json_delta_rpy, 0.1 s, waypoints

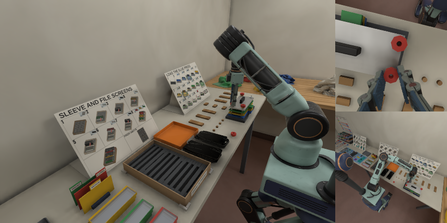R 361 -328 933, 0 -1 -100, -48 88 0, 26. Base. Camera 81 680 1360, 55 -71 -44, -80 -59 -5

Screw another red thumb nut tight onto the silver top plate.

{"arm": {"position": {"x": 0.8, "y": 0.3, "z": -1.0}, "rotation": {"roll": 0.1, "pitch": 0.0, "yaw": -17.0}, "grip": 0.13}, "base": {"forward": 0.0, "left": -0.3, "turn_left": 0.0}}
